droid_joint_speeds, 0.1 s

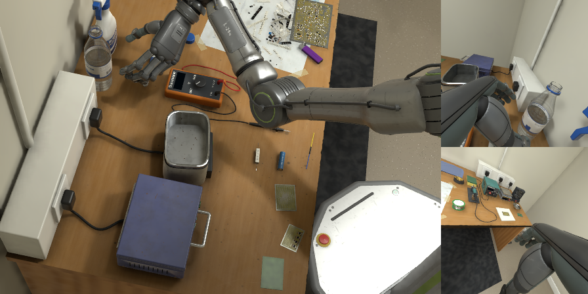R joints 27 46 96 42 -83 12, 688 -496 182, 0 0 -100, 100 0 0, 114, tips 18 -13 147, 25 124 148, 5 125 149, -15 125 145, -33 123 122. L joints 38 17 67 -44 -109 147, 711 547 123, 45 61 -65, 81 -59 0, 87, tips 18 -3 148, 25 -108 149, 5 -108 149, -14 -108 144, -33 -109 129. Torso joints 736. Camera -138 1027 1391, 35 -36 -86, -57 -82 11

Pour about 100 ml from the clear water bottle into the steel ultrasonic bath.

[0.00, 0.00, 0.00, 0.00, 0.00, 0.00, 0.00, 0.000, 0.000, 0.000, 0.000, 0.000, 0.000, 0.000, 0.000, 0.000, 0.000, 0.000, 0.000, 0.000, 0.000, 0.000, 0.00, 0.00, 0.00, 0.00, 0.00, 0.00, 0.24, 0.000, 0.000, 0.000, 0.000, 0.000, 0.000, 0.000, 0.000, 0.000, 0.000, 0.000, 0.000, 0.000, 0.000, 0.000, 0.000]
